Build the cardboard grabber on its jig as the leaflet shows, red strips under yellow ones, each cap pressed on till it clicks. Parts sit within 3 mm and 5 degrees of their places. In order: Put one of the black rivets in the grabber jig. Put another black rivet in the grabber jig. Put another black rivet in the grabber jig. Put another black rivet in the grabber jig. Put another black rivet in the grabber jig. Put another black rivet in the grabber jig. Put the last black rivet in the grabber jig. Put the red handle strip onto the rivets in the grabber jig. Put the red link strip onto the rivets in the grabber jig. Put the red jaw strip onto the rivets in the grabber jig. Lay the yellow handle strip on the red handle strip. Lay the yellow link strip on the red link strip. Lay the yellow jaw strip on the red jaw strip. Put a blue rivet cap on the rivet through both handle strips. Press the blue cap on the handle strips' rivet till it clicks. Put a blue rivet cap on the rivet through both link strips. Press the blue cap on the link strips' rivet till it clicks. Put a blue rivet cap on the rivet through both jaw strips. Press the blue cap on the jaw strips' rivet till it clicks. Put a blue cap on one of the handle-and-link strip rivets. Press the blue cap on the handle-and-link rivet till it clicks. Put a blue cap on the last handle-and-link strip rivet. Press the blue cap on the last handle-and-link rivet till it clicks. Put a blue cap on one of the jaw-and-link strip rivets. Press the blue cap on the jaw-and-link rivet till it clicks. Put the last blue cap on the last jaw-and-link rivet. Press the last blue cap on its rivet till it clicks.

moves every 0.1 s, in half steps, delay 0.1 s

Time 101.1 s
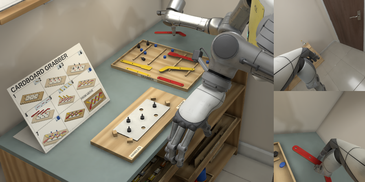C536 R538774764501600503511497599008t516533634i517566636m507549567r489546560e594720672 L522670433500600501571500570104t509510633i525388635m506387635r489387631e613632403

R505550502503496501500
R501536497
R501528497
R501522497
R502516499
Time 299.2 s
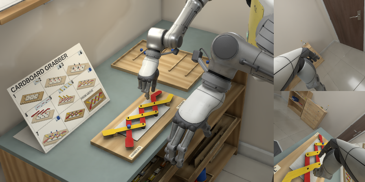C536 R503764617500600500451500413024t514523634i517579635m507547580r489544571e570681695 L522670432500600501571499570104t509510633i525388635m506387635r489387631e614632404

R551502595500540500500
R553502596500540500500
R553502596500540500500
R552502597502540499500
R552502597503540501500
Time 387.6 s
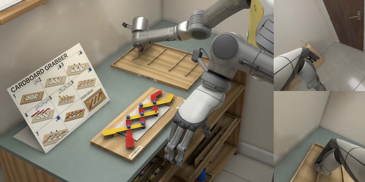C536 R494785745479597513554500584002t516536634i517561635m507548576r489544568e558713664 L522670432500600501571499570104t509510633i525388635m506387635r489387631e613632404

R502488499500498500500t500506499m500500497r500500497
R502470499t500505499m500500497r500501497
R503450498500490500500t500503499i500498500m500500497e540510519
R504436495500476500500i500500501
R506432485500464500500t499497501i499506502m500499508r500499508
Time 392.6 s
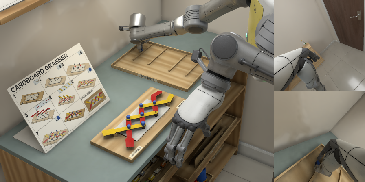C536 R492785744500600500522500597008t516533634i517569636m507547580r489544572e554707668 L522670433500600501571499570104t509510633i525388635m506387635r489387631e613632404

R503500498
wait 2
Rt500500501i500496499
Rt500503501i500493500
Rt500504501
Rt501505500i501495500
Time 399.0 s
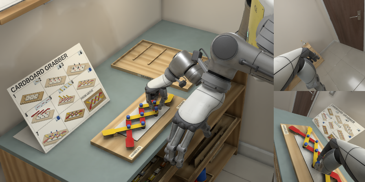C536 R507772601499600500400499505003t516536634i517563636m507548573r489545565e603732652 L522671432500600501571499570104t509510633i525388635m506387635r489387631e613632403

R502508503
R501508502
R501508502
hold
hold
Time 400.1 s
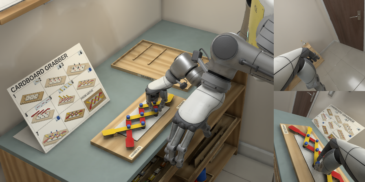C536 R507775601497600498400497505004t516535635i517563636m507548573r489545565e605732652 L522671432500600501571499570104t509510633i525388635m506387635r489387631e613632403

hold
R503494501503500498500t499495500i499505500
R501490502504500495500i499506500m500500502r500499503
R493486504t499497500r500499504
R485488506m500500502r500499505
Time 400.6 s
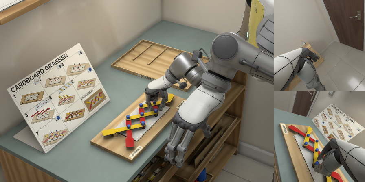C536 R507774601499600500400499505010t515531634i517568636m507548574r489544566e604732652 L522671432500600501571499570104t509510633i525388635m506387635r489387631e613632403

R477490508m500500502
R475496509m500500502r500500502
R485502506m500500502
R495506503m499500502
R501512502m499500502
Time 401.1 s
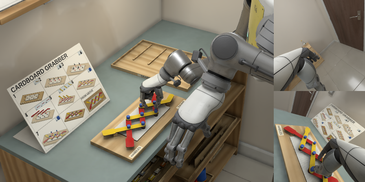C536 R502772603499600500400499505013t515530634i516571636m507548577r489544571e599732653 L522671432500600501571499570104t509510633i525388635m506387635r489387631e613632403

R504518503e497498504
R504524503m500500502e499500503
R502530503e503502498
R502530503e508504493
hold
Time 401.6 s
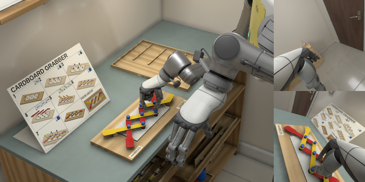C536 R502773602499600500400499505013t515530634i516571636m507547580r489544571e598732653 L523670432500600501571500570104t509510633i525388635m506387635r489387631e613632403

Rt500500501
R502530503501500502500
hold
hold
R501518502t499496502i500504500
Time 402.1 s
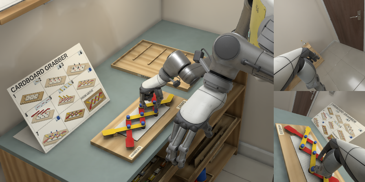C536 R502773602500600500400500504012t515531634i516571636m507548580r489544571e598732654 L523671432500600501571500570104t509510633i525388635m506387635r489387631e613632403

R501506502t498491502i500507500
R501492502t498485501i500510500
R504478507t497481500i500511500m500499500
R512456525t497482499i500512500
R520442548t499493499
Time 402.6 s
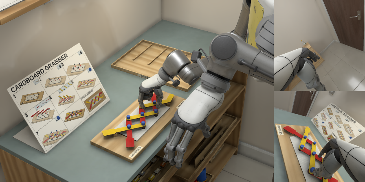C536 R502772603500600500400500505030t513518635i516581636m507548580r489544571e598732654 L521671432500600501571499570104t509510633i525388635m506387635r489387631e613632403

R527448574t500500499
R531462593t501504500e539454574
R534472602
R533474605
R533474605
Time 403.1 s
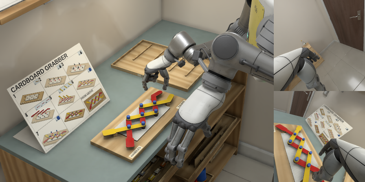C536 R508760622499600500400499505039t512513634i516589636m507547580r489544571e607722669 L522670432500600501571499570104t509510633i525388635m506387635r489387631e613632403

R535474604
R535476604
R534476602
R533476605
R535476604e549404551
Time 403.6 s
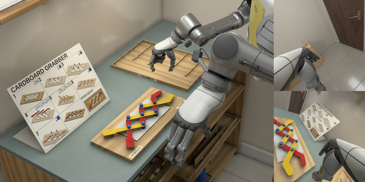C536 R516754648499600500400499505038t512513634i516589636m507547580r489544571e622704686 L522670432500600501571499570104t509510633i525388635m506387635r489387631e613632403

R533478601
R532478594
R527482579
R521484559
R511490533
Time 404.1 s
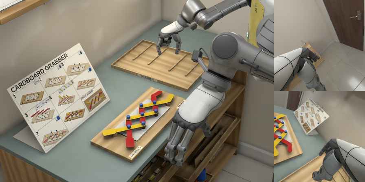C536 R524748673499600500400499505038t512513634i516589636m507547580r489544571e633681696 L522670433500600501571499570104t509510633i525388635m506387635r489387631e613632403

hold
hold
R502500499
hold
hold
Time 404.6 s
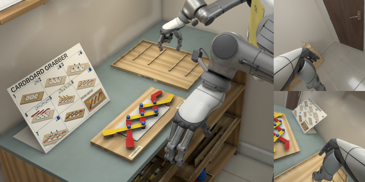C536 R526747677499600500400499505038t512513634i516589636m507547580r489544571e635677697 L522670433500600501571499570104t509510633i525388635m506387635r489387631e613632403

hold
R503502498
hold
hold
hold
hold
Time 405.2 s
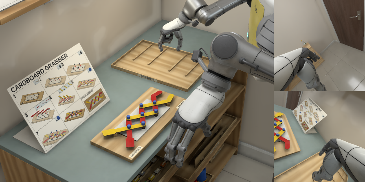C536 R526748677499600500400499505038t512513634i516589636m507547580r489544571e635677697 L522670433500600500571499570104t509510633i525388635m506387635r489387631e613632403

hold
hold
hold
hold
hold
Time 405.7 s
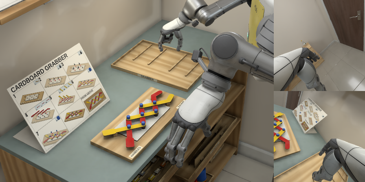C536 R526748677499600500400499505038t512513634i516589636m507547580r489544571e635677697 L522670433500600500571499570104t509510633i525388635m506387635r489387631e613632403

done
